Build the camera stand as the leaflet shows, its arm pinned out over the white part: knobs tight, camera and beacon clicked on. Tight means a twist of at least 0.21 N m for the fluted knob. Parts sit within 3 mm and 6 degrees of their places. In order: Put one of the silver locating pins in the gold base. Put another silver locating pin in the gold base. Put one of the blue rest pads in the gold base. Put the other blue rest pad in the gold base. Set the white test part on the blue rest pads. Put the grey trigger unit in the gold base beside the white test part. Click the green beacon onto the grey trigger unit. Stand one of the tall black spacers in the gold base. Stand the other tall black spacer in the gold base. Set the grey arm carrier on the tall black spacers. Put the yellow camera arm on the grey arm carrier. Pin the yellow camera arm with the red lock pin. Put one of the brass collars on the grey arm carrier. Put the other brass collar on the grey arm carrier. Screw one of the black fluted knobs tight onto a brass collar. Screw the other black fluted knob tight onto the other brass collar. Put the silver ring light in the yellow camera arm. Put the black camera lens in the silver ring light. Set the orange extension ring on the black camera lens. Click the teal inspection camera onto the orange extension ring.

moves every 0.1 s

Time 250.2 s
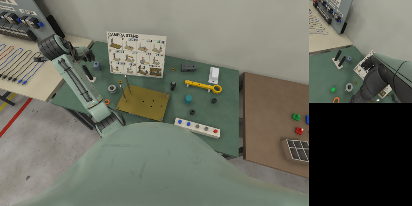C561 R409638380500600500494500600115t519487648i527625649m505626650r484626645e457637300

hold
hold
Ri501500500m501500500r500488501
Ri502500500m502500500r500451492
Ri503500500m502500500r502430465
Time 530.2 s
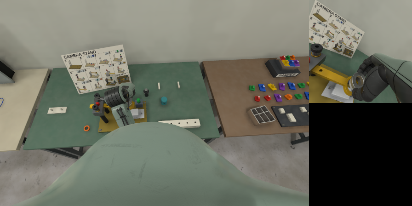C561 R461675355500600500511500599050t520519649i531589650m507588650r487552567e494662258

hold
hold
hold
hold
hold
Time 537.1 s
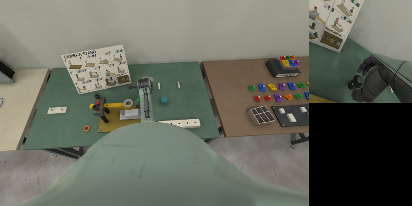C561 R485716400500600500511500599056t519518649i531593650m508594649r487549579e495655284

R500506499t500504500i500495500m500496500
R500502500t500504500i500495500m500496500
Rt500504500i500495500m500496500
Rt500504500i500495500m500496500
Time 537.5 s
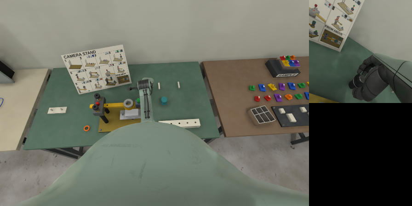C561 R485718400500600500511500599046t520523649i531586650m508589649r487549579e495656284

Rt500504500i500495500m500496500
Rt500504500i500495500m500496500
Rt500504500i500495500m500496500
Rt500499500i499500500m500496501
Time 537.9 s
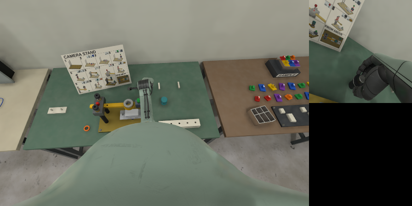C561 R485718400500600500511500599037t520526649i531581650m508584649r487549579e495656284

Rt500499500m500496501
Rm500495500
Rt500506499i500496499m500499499
Rt501513498i500493499m500497498r500500497
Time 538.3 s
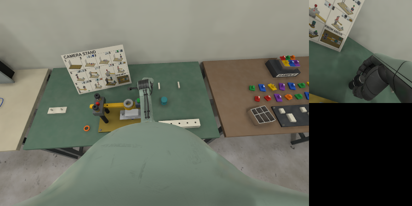C561 R485718400500600500511500599036t520526649i531581650m508581650r487549579e495656284

Rt501518496i499491498m499495497
Rt501513497i499493498m499495498r500500496
Rr500500497
Rt501512498r500500497
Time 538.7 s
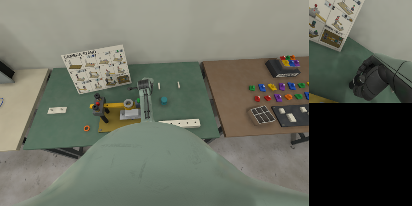C561 R485718399500600500511500599034t519528648i531581650m508581649r487549574e495656284

Rr500500497
Rr500501497
R500498500
R499489499r500501497
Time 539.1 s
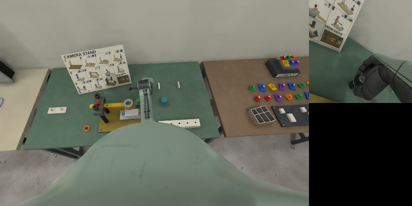C561 R485717399500600500511500599034t519527648i531581650m508581649r487550571e495656284

R498477497
R494465489t501513497i499492498r500501497
R489458481500501500500
R486455475t501515497m500494498r500502499
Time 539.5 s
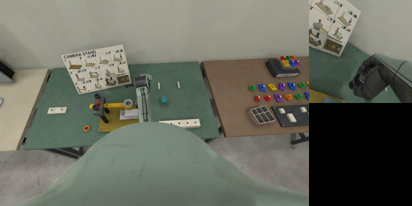C561 R481702393500600501512499599034t519528648i531581650m508581649r487551568e495657279

R484456472t501516497i499491498m500493498
R483456471t501517497i499490498
R484455472
R484455473t501517496
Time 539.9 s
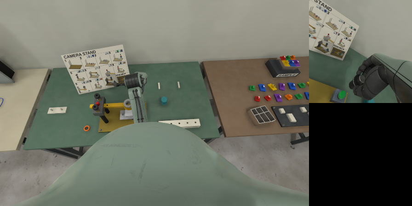C561 R475682381500600501512499599034t519528649i531580650m508581650r487552568e494659273

R483455474
R482457471499499500500
R482461467
R480474461
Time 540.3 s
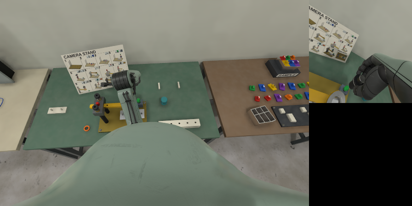C561 R467664367500600502512498599033t519528649i531581650m508581650r487552568e491659272

R480488459
R485501468
R491507480
R496507491
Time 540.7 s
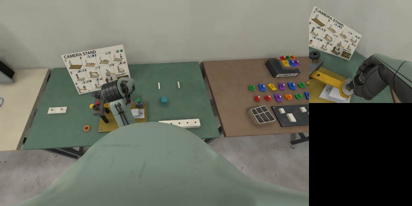C561 R461665355500600501511499599033t519528649i531580650m508581650r487552568e491661264

hold
hold
hold
hold
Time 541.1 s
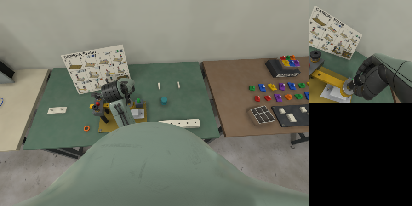C561 R461665355500600500511500599033t519528649i531581650m508581650r487552568e491661263

hold
hold
hold
R500501500
R500503500500500501500
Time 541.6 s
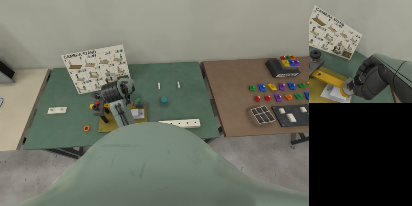C561 R461666355500600500511500599033t519528649i531581650m508581650r487552568e492661263

R500505499
R501505499500500501500
R500505499
R500506500501500501500
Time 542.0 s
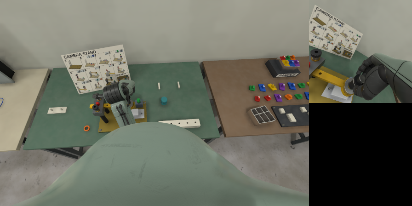C561 R461668355498600500511500599033t519528648i531581650m508581650r487552568e492661261

R500506500
R500505499
R500505499t502517496i498489497
R500505500
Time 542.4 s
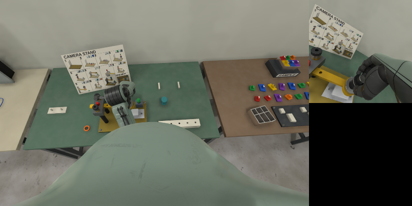C561 R461671355498600501511499599033t519528649i531580650m508581650r487552568e494662259

R500505500
R500505500
R500505500
R500505500
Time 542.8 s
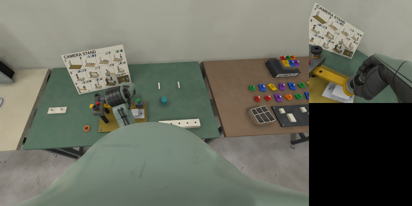C561 R461673355498600501511499599033t519528649i531581650m508581650r487552568e494662258

R500505500
R500506500
R500506500
R500505500
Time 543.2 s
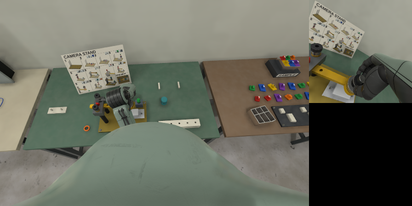C561 R461676355498600501511499599033t519528649i531581650m508581650r487552568e495662257

R500504500
R500505500
R500505499
R500505499
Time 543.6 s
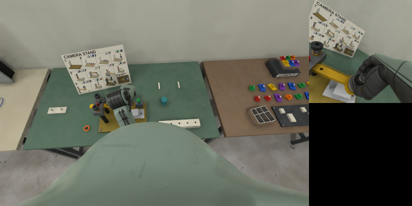C561 R461678355498600501511499599033t519528649i531581650m508581650r487552568e495662255

R500506500
R500506500
R500505500
R500504500
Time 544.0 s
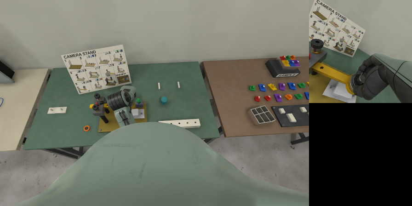C561 R461680355498600501511499599033t519528649i531580650m508581650r487552568e496662254

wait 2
Rt502511498i499493498m500495499
R500501500t500503500i500498500m500499500
Rt500499500i500501500m500501500
R500500500
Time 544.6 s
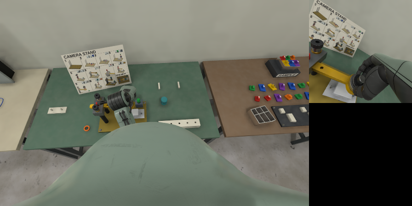C561 R461680355498600501511499599036t519526649i531581650m508582650r487552568e496662254

R500495500i500501500m500501500
R500488500t500499500i500501500m500501500
R500479500t500497500i500504500m500504500
R500476500t500493500i500509500m500508500r500498504
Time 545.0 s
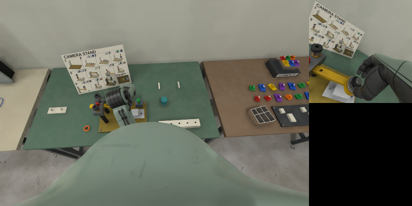C561 R461674355498600501512499599041t519524649i531585650m508585650r487552568e495662256

R500480500t500493500i500510500m500509500r500497507
R500486500t500496500i500506500r500497508
R500493500r500499506
Rt501500500r500499505
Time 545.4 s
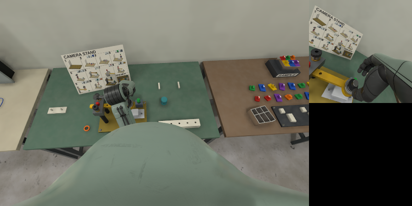C561 R461669355498600501511499599054t519519649i531592650m508593650r487549577e493661260

Rr500500503
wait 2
Rt500497501i499505501m500495498
Rt500487502i496516502m499476485
Rt500477500i494524500m499467466
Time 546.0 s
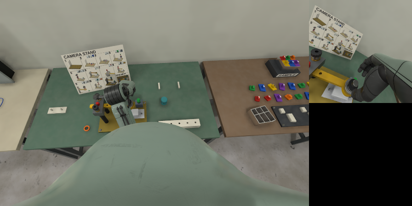C561 R461669355498600501511499599058t520514650i530600652m507583645r487549579e493661260

Rt500474498i493525497m500469451
Rt500481497i493516496m501485459
Ri495508498m501495477
Rm501499491
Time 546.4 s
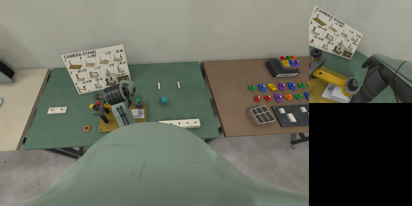C561 R461669355498600501511499599082t519488648i521625648m507553592r487549579e493661260

hold
Rm500500499
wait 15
R499499500t500503501i500496501
R491494497t500509502i500491502
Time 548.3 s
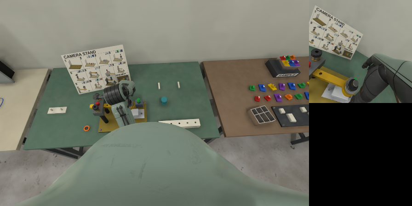C561 R460668355498600501511499599080t519489648i520622649m508552590r487549579e493661260

R481489493t500512501i499489501
R467487489t500512500i499489500
R455489485499499500500t500510500i500490500
R449492483t500509500i500490500
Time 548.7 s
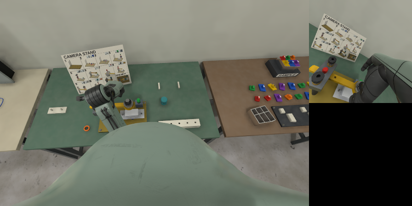C561 R444663349498600501511499599057t520504649i519608650m508552590r487549579e488660264

R448495483499499500500t500509499i500489495
R448500483499498500500t500509494i500489490
R448505484500498500500t501511486i501493490
R449511485500498500500t501509484i501497492
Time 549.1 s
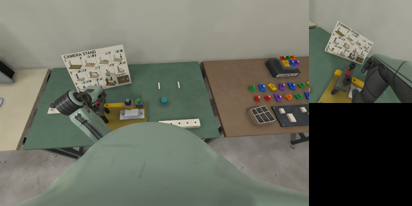C561 R421664342499600501509499600036t521518639i520594639m508552590r487549579e477658266

R451516485499497500500t501505489i502497492
R454523487t500503493i501498494
R457531488500498501500t500500499
R462537490500498501500
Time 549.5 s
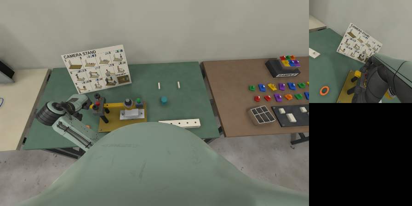C561 R401676336500600500506500600031t521522631i521592633m508552590r487549579e470656265

R467541491
R472546492500501501500
R477549494500502501500
R481551495500502501500
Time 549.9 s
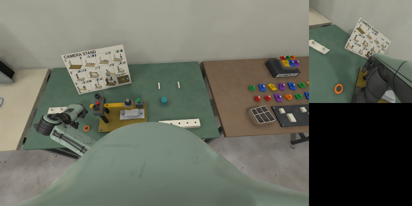C561 R389696333501600500508500600032t521521632i521592632m508552590r487549579e466656264

R485552496500502501500
R489552497500502501500
R492549497500502501500
R496538498
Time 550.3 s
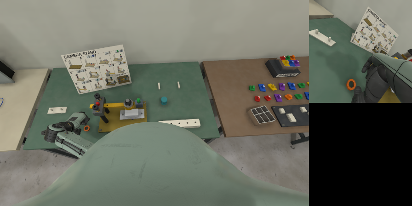C561 R384718331501600500510500599032t521521632i521592632m508552590r487549579e463654264

R500526500500501501500
R501513501
hold
hold
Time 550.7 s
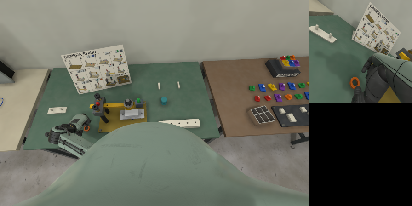C561 R384723331500600500511500599032t521521632i521592632m508552590r487549579e462654264

hold
hold
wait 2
R501508501
R501516501
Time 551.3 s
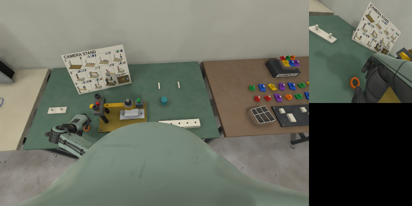C561 R384724331500600500511500599032t521521632i521592632m508552590r487549579e462654264

R501519501
R500519501
R500517500
R500513499
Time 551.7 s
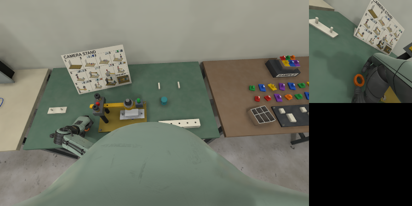C561 R384732331500600499511501599032t521521632i521592632m508552590r487549579e460653265

R501507499
R501502500
Ri500500501
hold
Rt501502497i501498498
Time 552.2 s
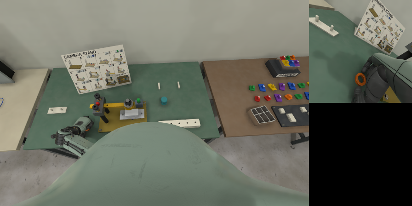C561 R384734332500600500511500599032t521521631i521591632m508552590r487549579e460653266

Rt501505497i501495498
Rt501505498
Ri500496500
Ri500495500
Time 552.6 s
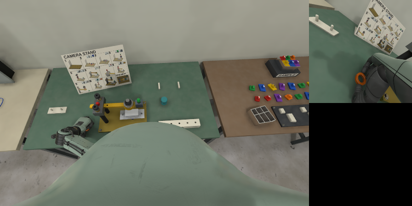C561 R384734331500600500511500599024t522526629i522586631m508552590r487549579e460653265

Rt500501500i500495500
Rt500504500i501495500
Rt500504500i501495500
Rt500501499i500499499
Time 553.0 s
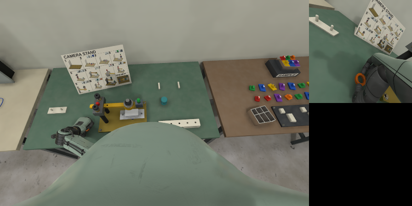C561 R384734331500600500511500599020t522528629i523582631m508552590r487549579e460653265

Rt500502499i500497498m500500498r500500498
Rt501504498i501495497m500499496r500500496
Ri501495498
Rt500505499i501494499m500500496r500500497
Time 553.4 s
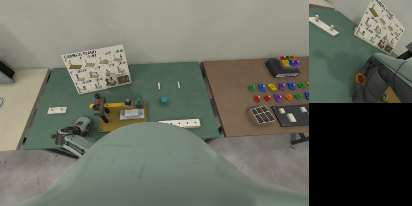C561 R384734331500600500511500599019t523529628i523581630m508552586r487549576e460653265

Rm500500496r500500497
Ri501494498m500500496r500500497
Rm500500496r500501497
Rm500500496r500501497
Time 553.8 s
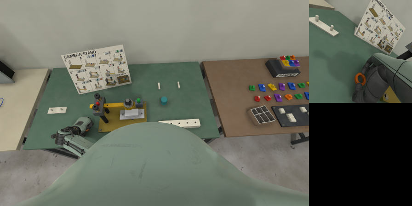C561 R384734331500600500511500599018t523529629i523581631m508552581r487549572e460653266

R500499500
R501491499m500501497r500501497
R503482497
R510474490501502500500
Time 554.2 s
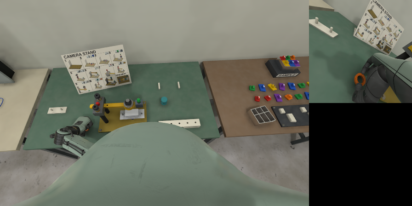C561 R385730331500600500511500599019t522529629i523581631m508553577r487550569e462654264

R517469483500503500500m500501498r500501499
R524468479500503500500
R529468477500504500500
R533469478500504499500
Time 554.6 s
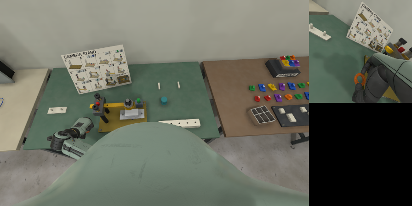C561 R395716322499600501516499599019t522529629i523581631m508554575r487551568e474659258

R534468481499503499500
R536468487499502499500
R537467493
R538467501
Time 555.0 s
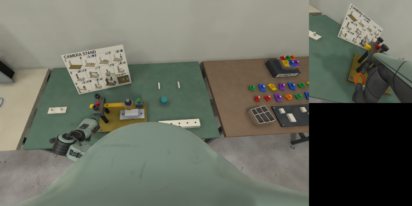C561 R410701316499600501519500598019t522529629i523581630m508554575r487551568e487662252

R537467509
R536469515500499499500
R536471520500498499500
R536473525500497499500
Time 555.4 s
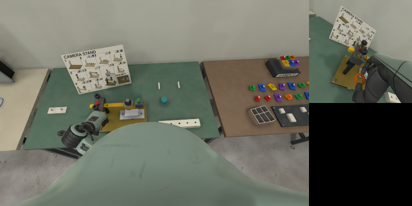C561 R426687322499600500517500598019t522529629i523581630m508554575r487551568e494662250

R535475529500497499500
R534478531500498499500
R534480532
R534483533501499499500
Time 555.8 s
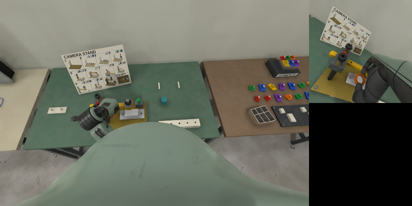C561 R442677335499600499514501599019t522529629i523581630m508554575r487551568e495662251

R534485534501498499500
R534488534
R532492533501499500500
R524498526
